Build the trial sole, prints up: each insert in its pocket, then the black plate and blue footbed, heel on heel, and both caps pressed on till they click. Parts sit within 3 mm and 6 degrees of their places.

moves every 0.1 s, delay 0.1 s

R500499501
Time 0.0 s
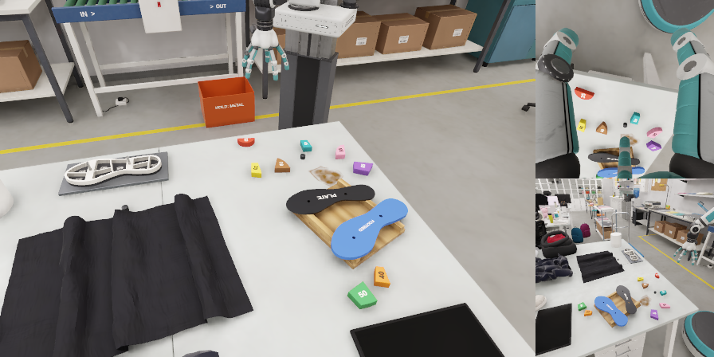C541 R502635567500600500590500457158t500410647i585472647m553573647r447573647l415472647e530501634

Ri502499499l498499499
Ri510497495l490497495
Ri519494489l481494489
R499499502i518494489l482494489
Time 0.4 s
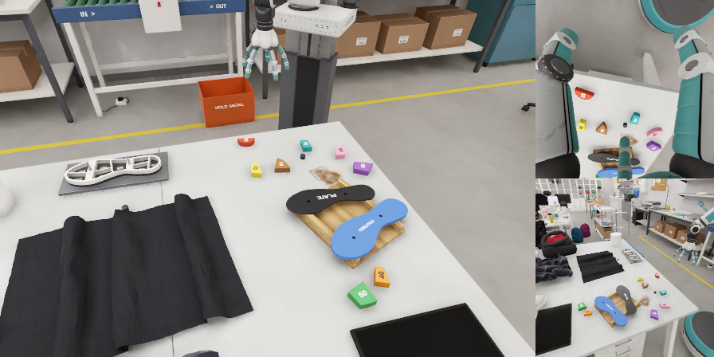C541 R502635567500600500590500457158t500410647i590471644m553573647r447573647l410471644e530501634

Ri516495489l484495489
Ri512496490l488496490
Ri507498494l493498494
Ri505499496l495499496
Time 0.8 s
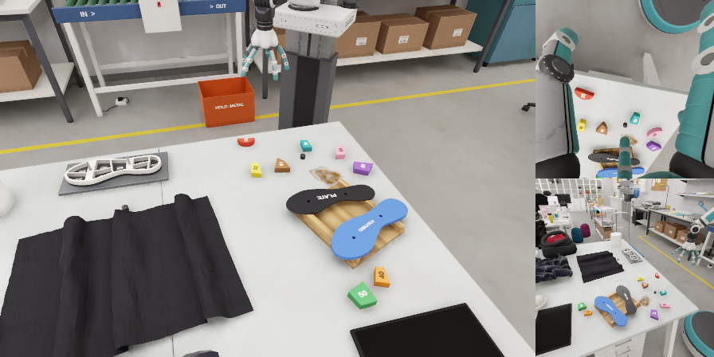C541 R502635567500600500590500457158t500410647i609464632m553573647r447573647l391464632e530501634

hold
B502498502
B506494508
B513488516
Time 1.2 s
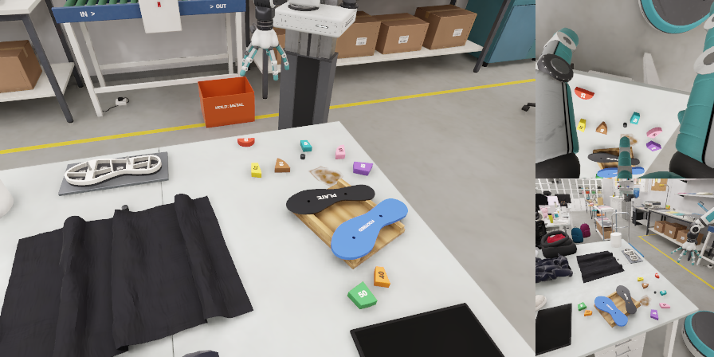C541 R502635567500600500590500457158t500410647i613464629m553573647r447573647l387464629e529501634

B519481523
B525475530
B531471537
B537467544
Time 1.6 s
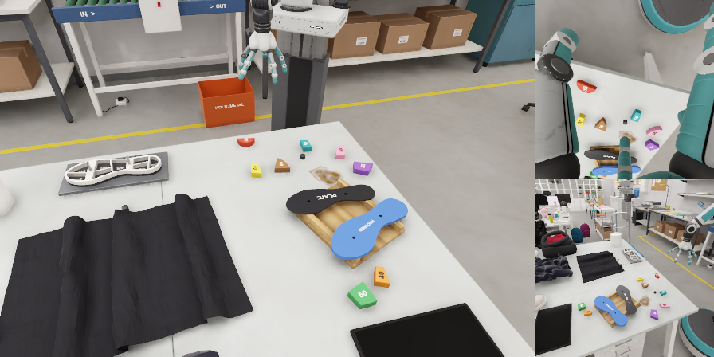C541 R499635559500600500593500464158t500410647i613464629m553573647r447573647l387464629e523501629

B541463549
B544459553
B547457557
B550455560
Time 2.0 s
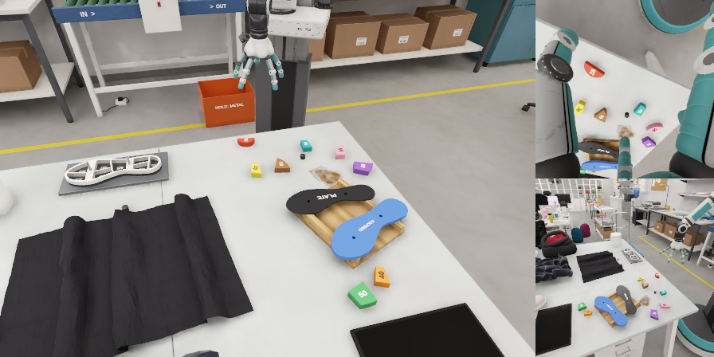C541 R497635542500600500598500479158t500410647i613464629m553573647r447573647l387464629e510501616

B551454561
B551454561
B551454561
B550455560
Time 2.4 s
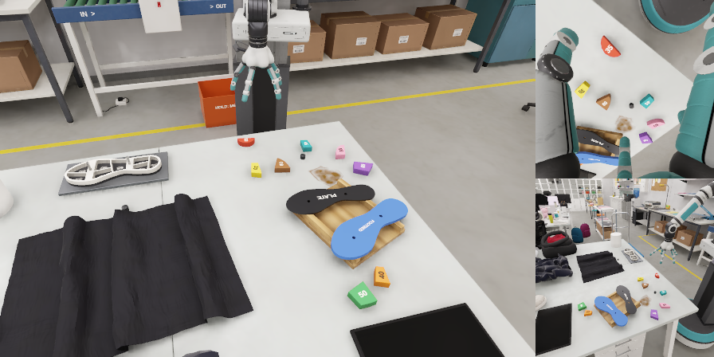C541 R497635522500600500600500498158t500410647i613464629m553573647r447573647l387464629e496501597

B548457557
B545459553
B541462549
B536467544
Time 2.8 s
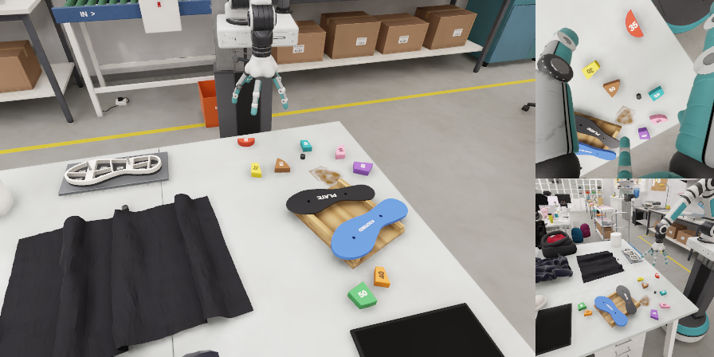C541 R500635503500600500599500515158t500410647i613464629m553573647r447573647l387464629e487501577

B531471538
B525476531
B519481524
B513487517
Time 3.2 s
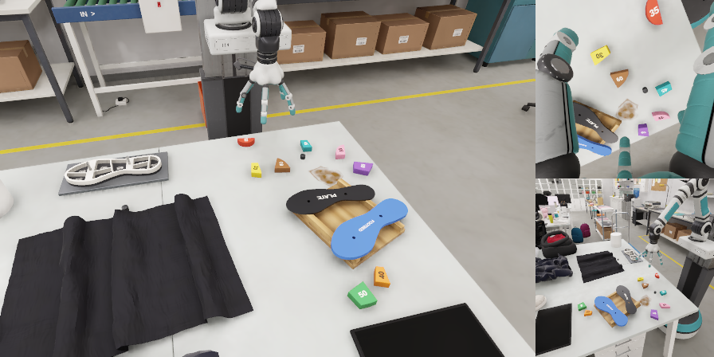C541 R504635492500600500597500525158t500410647i613464629m553573647r447573647l387464629e483501562

B507493509
hold
hold
hold
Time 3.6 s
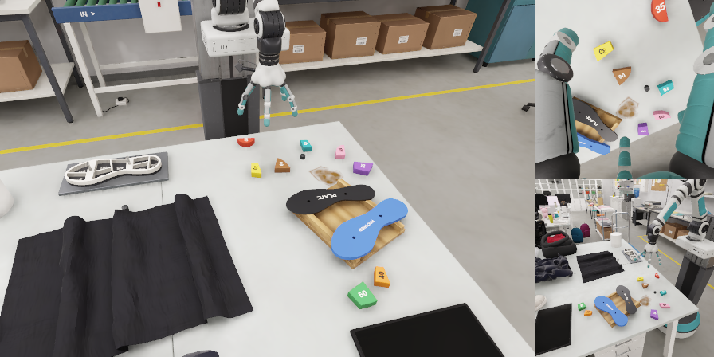C541 R506635490500600500596500528158t500410647i613464629m553573647r447573647l387464629e482500559

hold
hold
hold
hold
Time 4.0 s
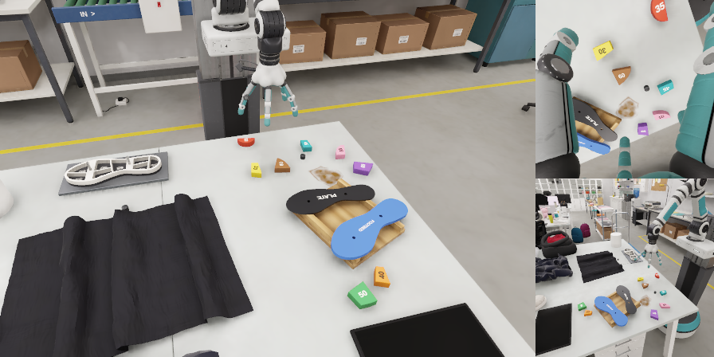C541 R506635490500600500596500528158t500410647i613464629m553573647r447573647l387464629e482501558

hold
R503499498500506500500t500504500m498497500r502497500
R508501495500513500500t500507500m496494500r504494500
R516507490500523500500t500510500m494492500r506492500
R522515486500531500500t500510500m494492500r506492500
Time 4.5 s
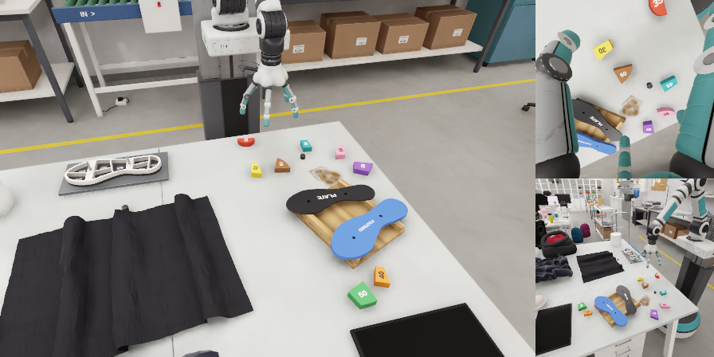C541 R508635489500600500598500518156t500414647i613464629m551570647r449570647l387464629e483501557

R523525486500532500500t500509500m494492500r506492500
R519531489500527499500t500507500m494491500r506491500
R511526494499517499500t500505500m494491500r506491500
R504516498499507500500t500505500m494491500r506491500
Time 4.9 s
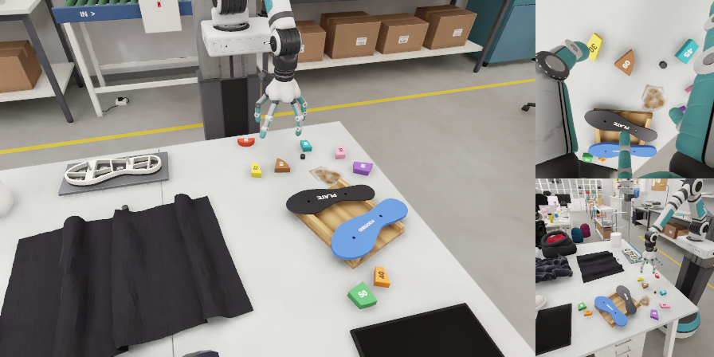C541 R517645482500600501597501474132t500426647i613464629m543560647r457560647l387464629e490509547

R500506500499502500500t500506500m493491500r507491500
Rt500507500m493491500r507491500
Rt500508500m493491500r507491500
Rt500508500m493491500r507491500
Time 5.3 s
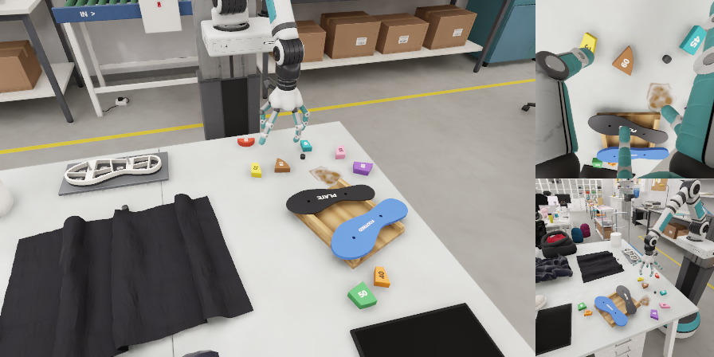C541 R519650482499600500595500468110t500433647i613464629m536549647r464549647l387464629e491512545

Rt500508500m493491500r507491500
Rt500508500m496495500r504495500
R498499501t500508500m497496500r503496500
R498499502t500509500m498496500r502496500
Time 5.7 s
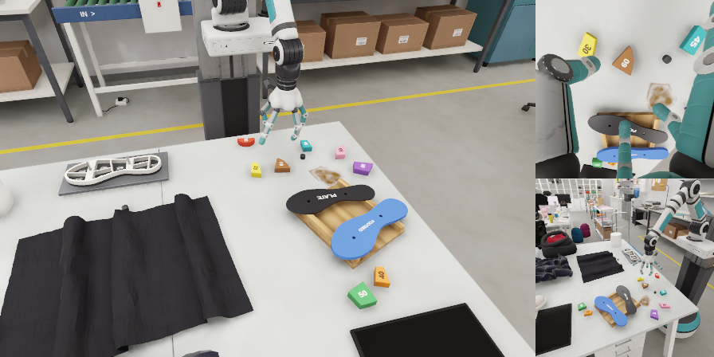C541 R519650482500600500595500468087t500442647i613464629m528539647r472539647l387464629e491512545

Rt500510500
R498498501t500504499i499500501m497496499r503496499l501500501
Rt500513497i496501504m492490497r508490497l504501504
Rt500503500i500499500m500500499r501500500l500499500
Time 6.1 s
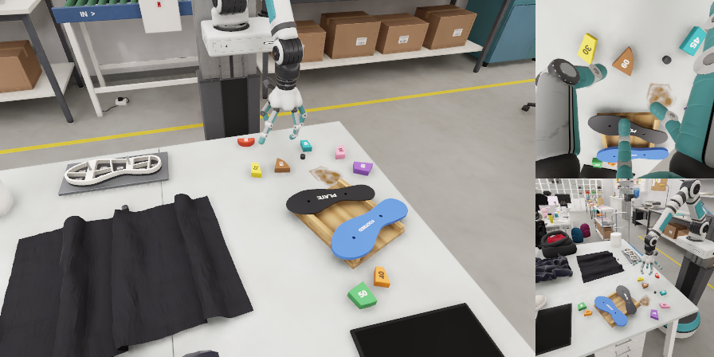C541 R518650482500600500595500468074t500453647i613464629m526536647r474536647l387464629e491512545

R499501500t500505499i499500500m498498499r502498499l501500500
R499507500t500497501i501499498m504505501r496505501l499499498e500509499
R499515501i501500499l499500499e500517500
R499521501e500522499
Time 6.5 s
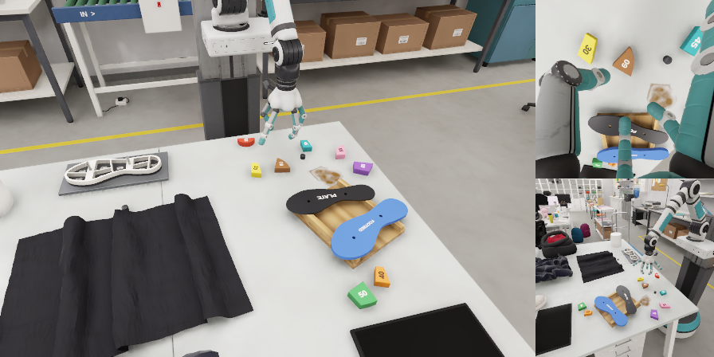C541 R518651482500600500595500468065t500458646i611464631m524533646r477533646l389464631e491513545

R499525501e501524497
R499524501e501524497
R499521501e500522498
R499518501e500520499
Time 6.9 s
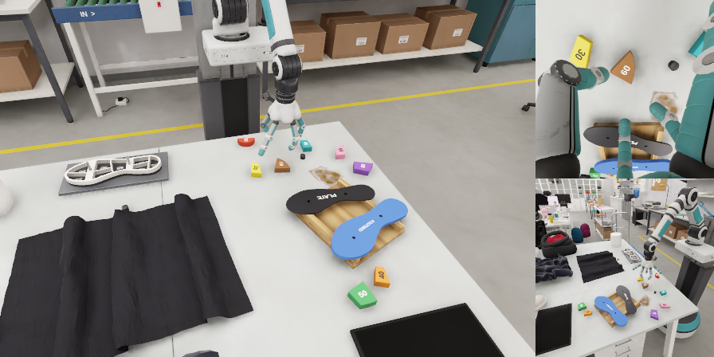C541 R518662482500600500595500468072t500456646i613463629m526536646r474536646l387463629e491523544

R498518501e500520499
R498518501e500520499
R499517501e500520500
R499514501e499518502
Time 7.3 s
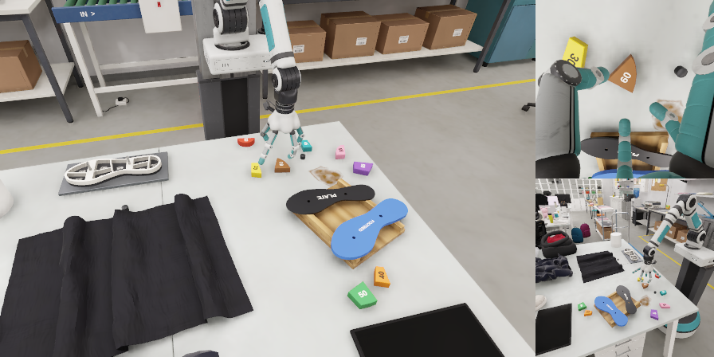C541 R518671482500600500595500468072t500456646i613463629m526536646r474536646l387463629e491531544

R499508500e499513502
R499501500
hold
hold
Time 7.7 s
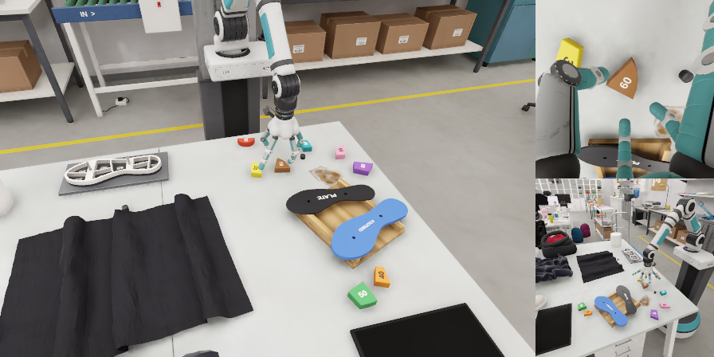C541 R518675482500600500595500468072t500456646i613463629m526536646r474536646l387463629e491537545

hold
R499501501
R499504501500501500500t500503500m498498500r502497500
R499509500500502500500t500504500m497497500r503496500
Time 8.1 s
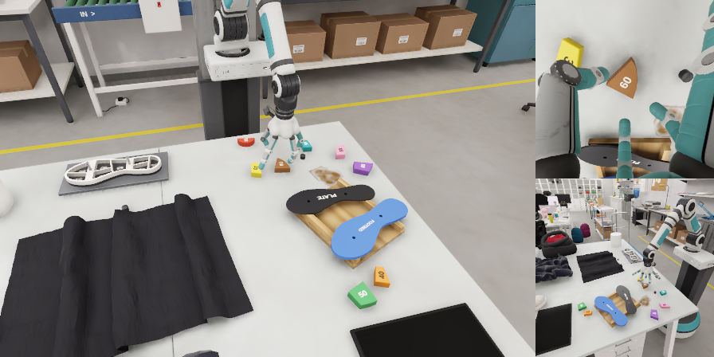C541 R518675482500600500595500468072t500456646i613463629m526536646r474536646l387463629e491537545

R499515500t500504500m497497500
R498520500500501499500t500504500m498497500r503496500
R499519500t500504500m498496500r503496500
R499516501t500504500
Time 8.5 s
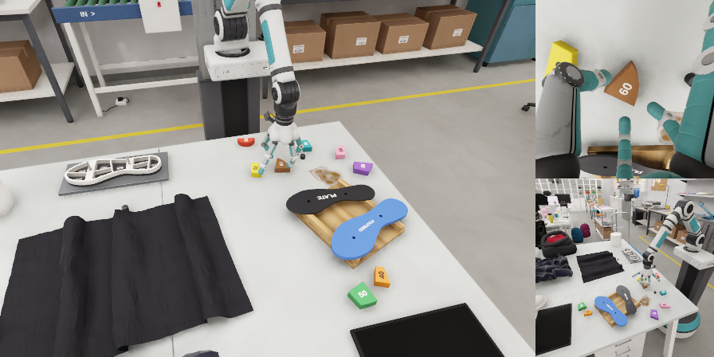C541 R518681482500600500594500466063t500461646i613463629m523533646r477532646l387463629e492540541

R499511501500500500500t500504500m498497500r503496500
R499506501t500504500m498497500r503496500
Rt500504500m498497500
Rt500504500m498497500r503496500
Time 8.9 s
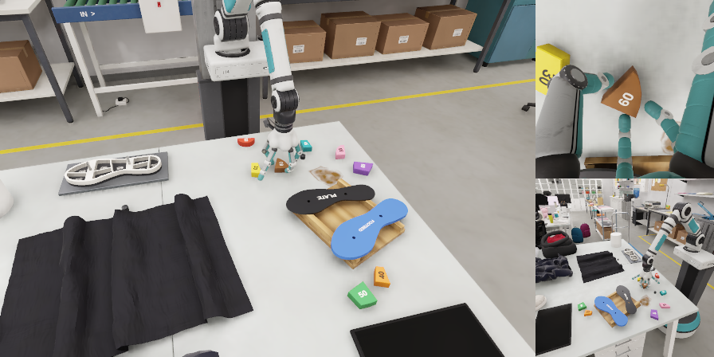C541 R518687482500600500594500465053t500466646i613463629m521529646r480527646l387463629e494543539

Rt500504500m498497500r503496500
Rt500504500m498497500
Rt500504500m498497500r503496500
R499496500t500504500m497497500r503496500
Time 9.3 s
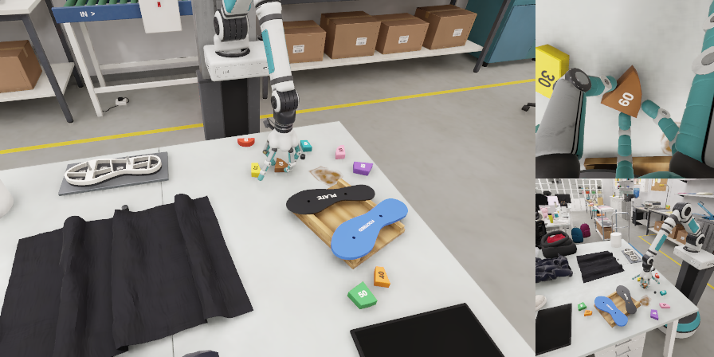C541 R518687482500600500594500465044t500470646i613463629m519526646r483523647l387463629e494543539

R499490500t500499500m497497500r500499500
R495480500500503500500t500502499i499500501m499499499r501498499l501500501
R488468500500508500500i496501504l504501504
R476464499500517500500t500505499i495502505r503498499l505502505
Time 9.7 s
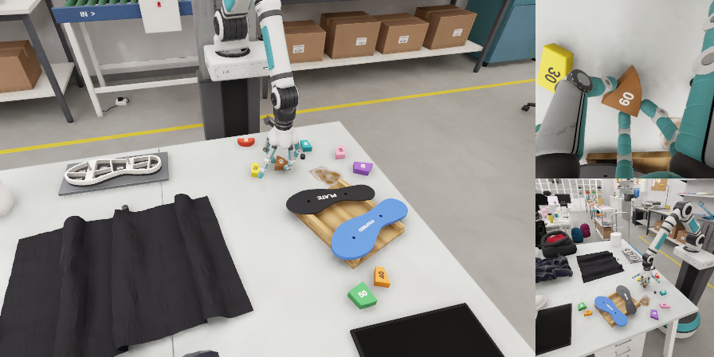C541 R518683482500600500593500464042t500470647i613463629m518524647r483522647l387463629e492541541

R462467498500528500500m499498500l504501504
R450477496500538500500i498501502
R441489495500545500500t500503499r502497499
R436497495501548500500m498497499
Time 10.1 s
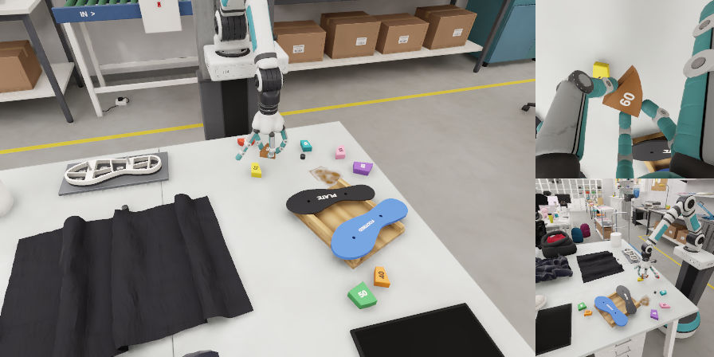C541 R503669480500600500572500430041t500472647i608465634m519525647r484522647l392465634e483532548

R435499495500548500500
R435499495500549501500
R435499496500549501500
R436499496500549501500
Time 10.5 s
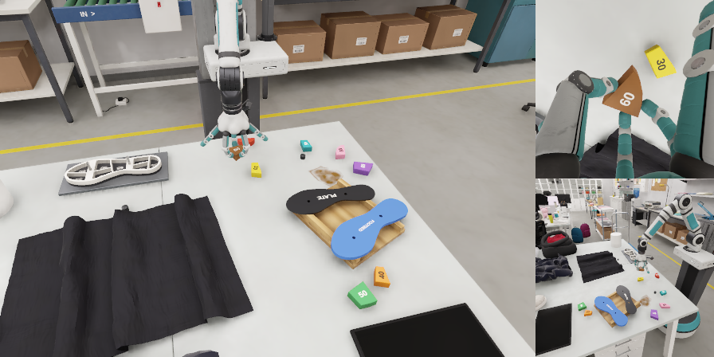C541 R475668478501600500506500400041t500472647i608465634m518525647r484522647l393465635e471531547

R436499495500549501500
R436499495500549500500
R436500495500549500500
R436499495500548501500
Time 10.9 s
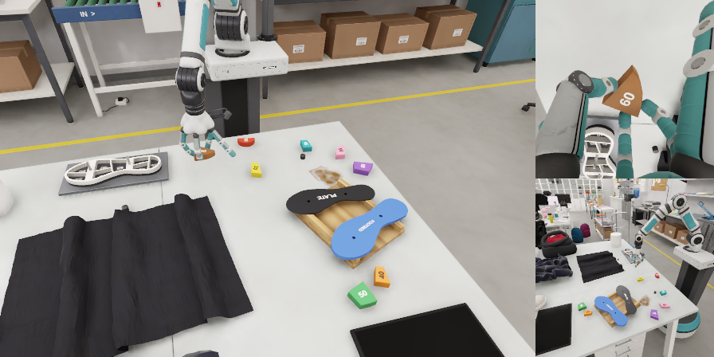C541 R447668476501600500436501423041t500472647i608465634m518524647r484522647l393465635e458533546

R436499496500548501500
R436499495500549501500
R437500495500549501500
R437500495500549501500
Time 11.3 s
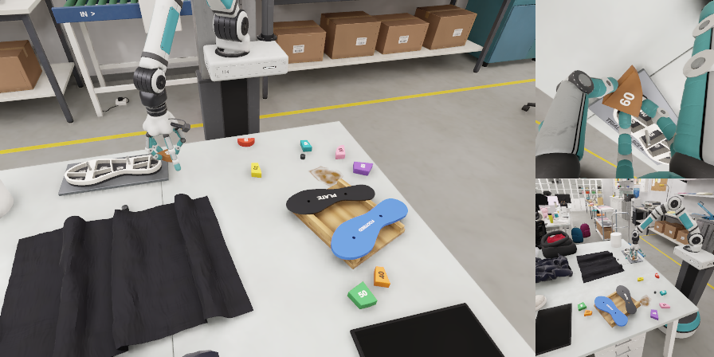C541 R418668473501600500401501487041t500472647i608465634m518524647r484522647l393465635e446538543

R437499496500549501500
R436499496500549501500
R436499496500549501500
R436500496500549501500
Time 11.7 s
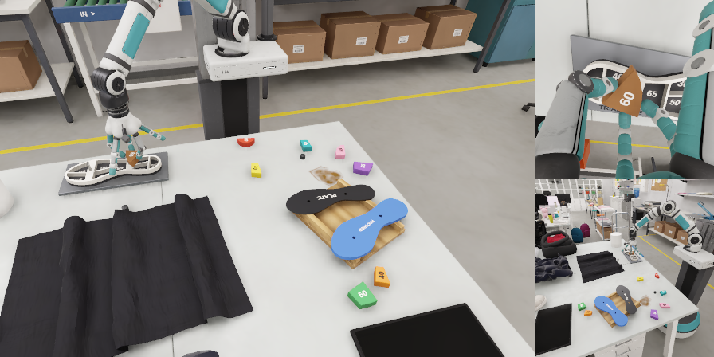C541 R390668471501600500419501558042t500469648i608465634m518524646r482521647l393465635e433546541

R437500495499549501500t500503499l499500499
R441499495499546501500i499500500m499499500r501499500
R448498496500540501500t500501501i505498495m499499501r501498501l494498494
R461498498500531501500t500503501i505498495m498497501r502497501
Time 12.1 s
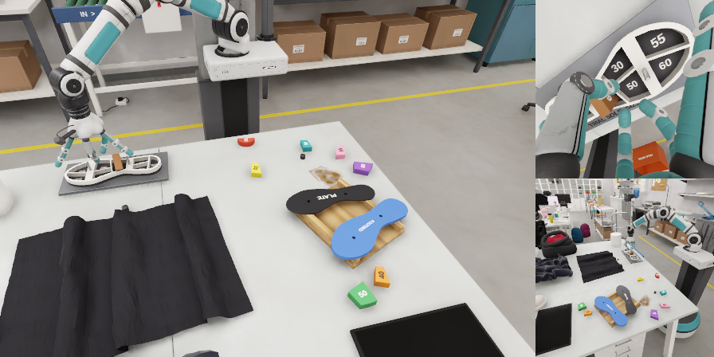C541 R362669468501600500478500598035t500475646i608465634m517522646r486519646l395466636e419559539

R475499499500520501500t500503501m497497500r503496500
R487499500500511501500t500505500m497496500r504495500
Rt500505500m496496500r504495500
Rt500505500m497496500r503495500
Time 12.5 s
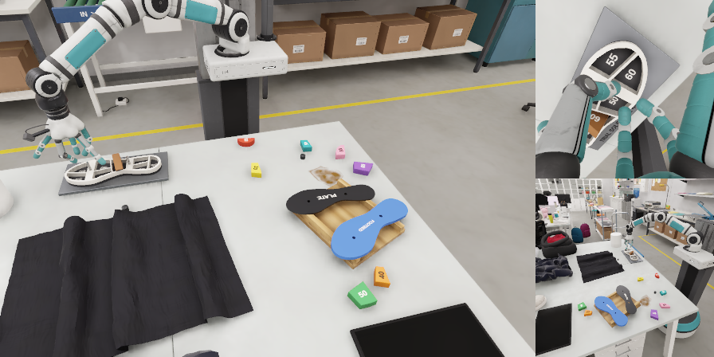C541 R350669467500600501512499599027t500479647i612464629m514519647r488516647l392465634e413569538

Rt500505500m497496500r504495500
Rt500505500m497495500r504495500
Rt500505500m497496500r504495499
Rt500505500m497495500r504494499
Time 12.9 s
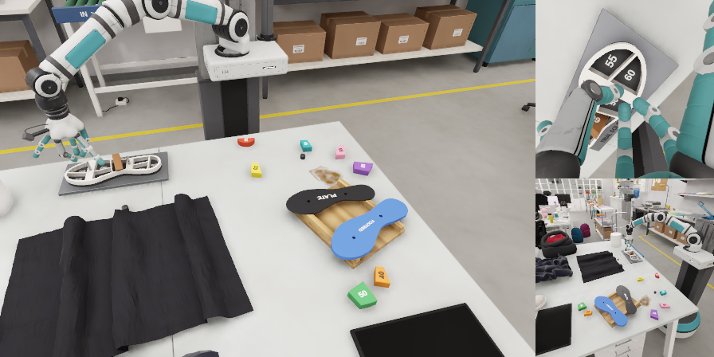C541 R349669467500600500513500599015t500485647i612463629m511515647r492510647l392465634e413569538

R502498501t500505500m496495500r504494502
R503498501t500505500m496495500r504495502
Rt500505500m496495499
Rt500505500m495493501
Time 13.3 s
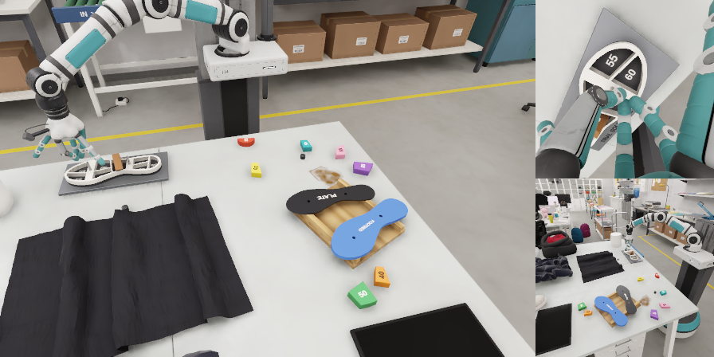C541 R350669467500600500513500599004t500491647i612463629m508510648r495506651l392465634e414568538

Rt500502499m494494501r504497498
R500498501t500503497i499500501m496496497r505496497l496499496
R501494501499495500500t500496499m501504499r501501500
R503490502499487500500t500482502i500500501m507513497r492513500l494498494
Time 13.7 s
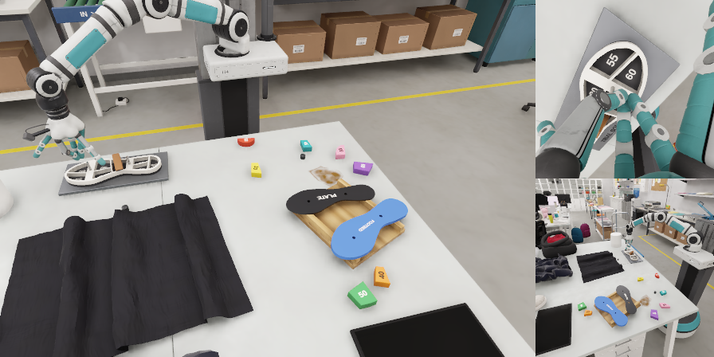C541 R350668467500600500513500599000t500493647i612463629m507506651r495504650l392465634e414568538

R506491502500476500500t500478501i501500499m510518499r488520499
R508495502500466500500t500479500m511517498r486521497
R509498502500459500500m508512498l496499496
R509498503500454500500i503499497r494508498
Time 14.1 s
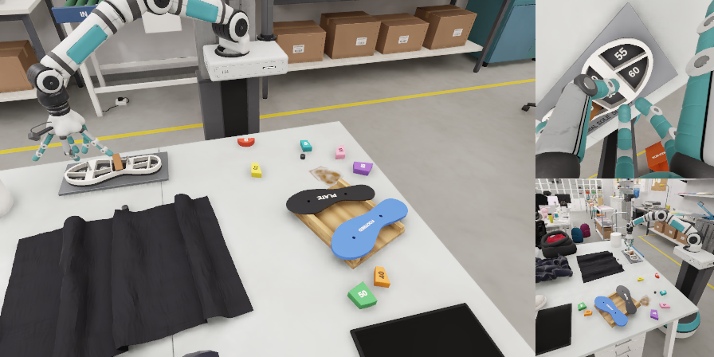C541 R352666468500600500478500598034t500473648i611464631m515520648r487518649l390464632e415565538

R510499503500451500500l496499496
R510499503500451500500m501501500l496499496
R510499502500451500500
R510498502500451500500i502499498
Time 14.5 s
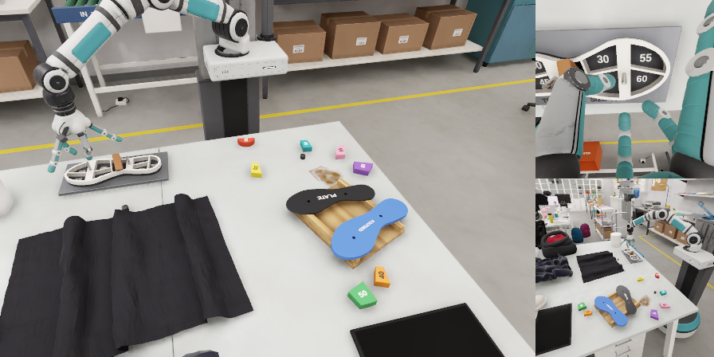C541 R356666468500600500419500559049t500467647i612464630m519527646r481526647l390464632e417562539

R510499503500451500500
R510499503500451500500i501500499
R510498503500451500500
R510498502500451500500
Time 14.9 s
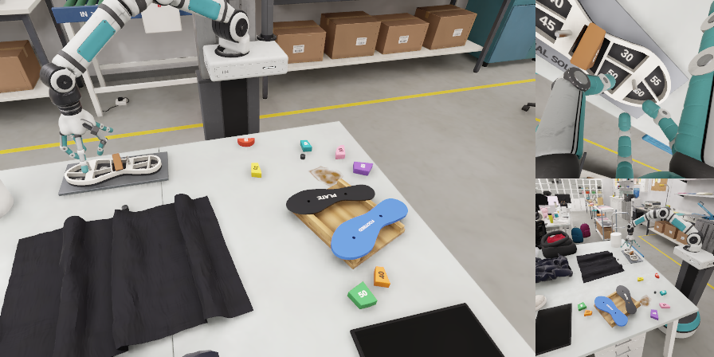C541 R360666469500600500401500489049t500467647i613463629m519527646r481526647l390464632e419559539

R510499502500451500500
R510499503500451500500
R510499503500451499500
R510499503500451500500
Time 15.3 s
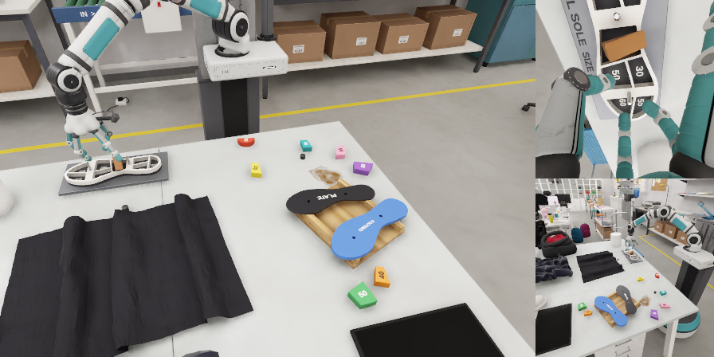C541 R364666469500600500435500424049t500467647i613463629m519527646r481526647l390464632e421556540

R510499502500451500500
R510498502500450500500
R510499503500450500500
R510499503500451500500
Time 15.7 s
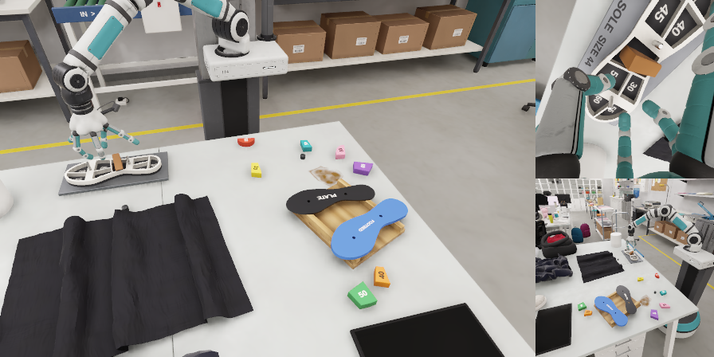C541 R368666470500600500504500400049t500467647i613463629m520527646r481526647l390464632e423553540

R510498503500451500500
R509498502500451500500
R510499503500451500500
R510499503500451500500
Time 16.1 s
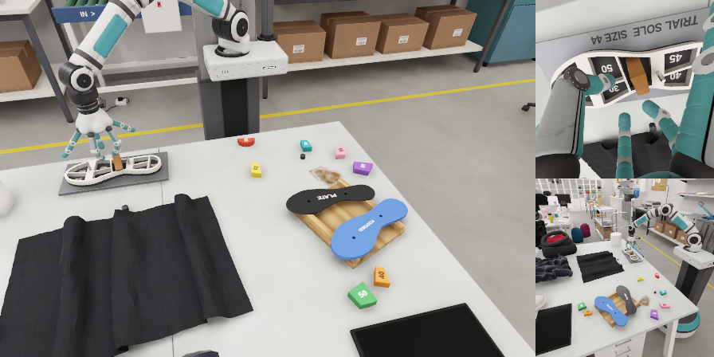C541 R372666471500600500571500430049t500467647i613463629m520527646r481526647l390464632e425551541

R510498503500451500500
R510498502500452500500
R509499502500457500500
R508499503500463500500
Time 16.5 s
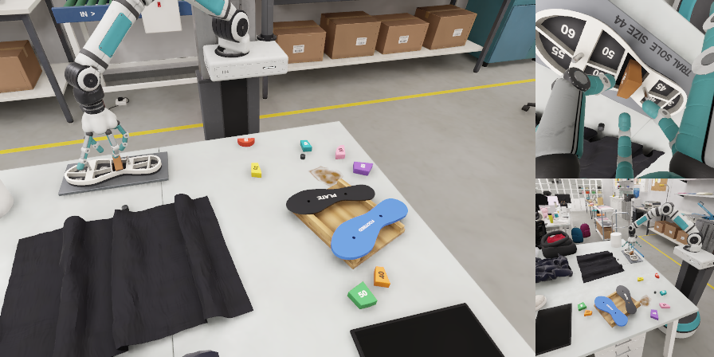C541 R376666471500600500600500496049t500467647i613463629m520527646r481526647l390464632e427549541

R505498502499474500500
R503498502499485500500
R502499502500493500500
hold
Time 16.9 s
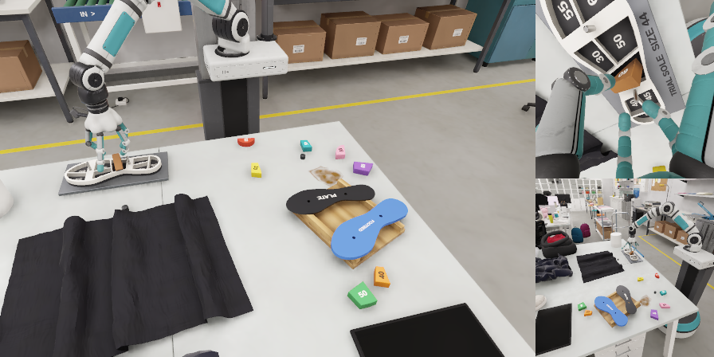C541 R379666472500600500593500537049t500467647i613463629m519527646r481526647l390464632e428548542

hold
hold
R500504501t500505499m498498500r503496499l497499497
R500510501500499500500m497496500
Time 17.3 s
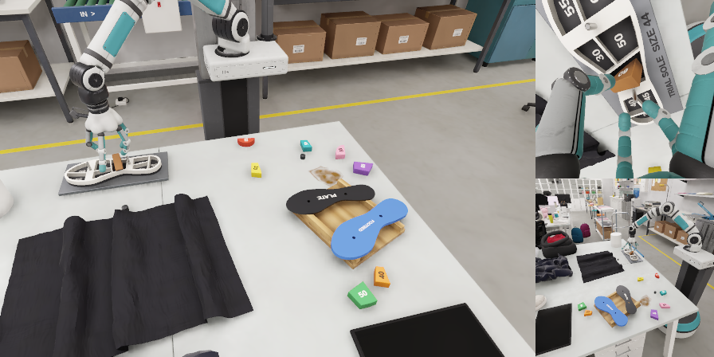C541 R379666472500600500592500538049t500467647i613463629m519527646r481526647l390464632e428548542

R499517501r503496500
R499521501i499500501m499499499r501499499l497499497
R500521501t500503499i496501504m499499499r501498499l499500499
R501517501t500500501i499500500m500499500r501500500l497499497
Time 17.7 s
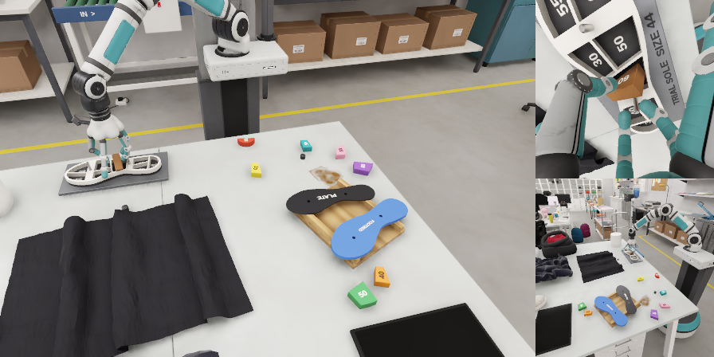C541 R378673471500600501592500539040t500472646i613463629m517523646r484522646l390465632e427552539

R501511501t500501500i499500501m499498500r501498500l499499499
R501505501i498500501r501499500l499500499
R500501501t500499500i504499496m499500500r500500501l496499496
Rt500500501i503499497m500500501
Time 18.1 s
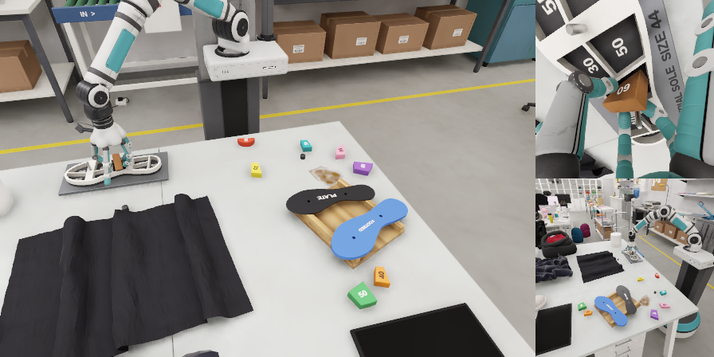C541 R379679471500600501592500539038t500473646i610464632m516522646r485521646l391464632e425555538

Rl496499496
Rl498499498
Rt500502500m499499500r502498500l497499497
R501499501500499500500t500506500m497496500r504495500
Rt500506500m497496500
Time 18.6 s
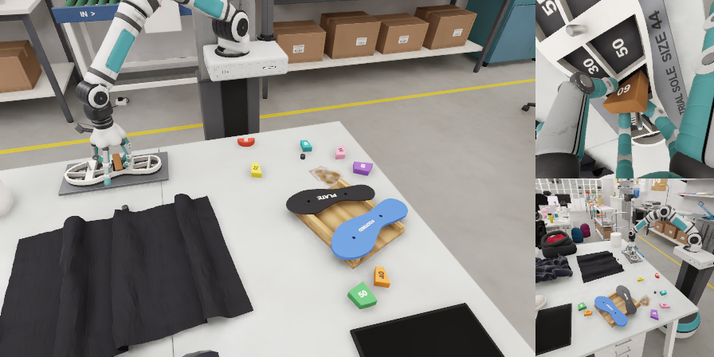C541 R378679471500600500592500539038t500473647i613463629m516522647r484522647l391465633e425555538

Rt500506500m497496500r504495500
Rt500507499m497495499r504495499
Rt500506499m497495499r504495499
Rt500501499m497496500r501498499
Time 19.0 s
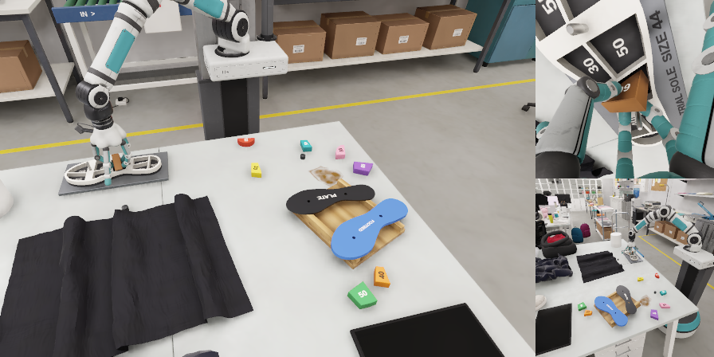C541 R378679471500600501592500540026t500480647i613463629m513518647r488517647l391465633e425555538

R501498502t500504498i499500501m499498499r502496498
R501493502t500506497i495502505m498497498r503495497l500500499
R500485501t500507497i494502505l502500501
R502473501t500507497i494502505l503501502
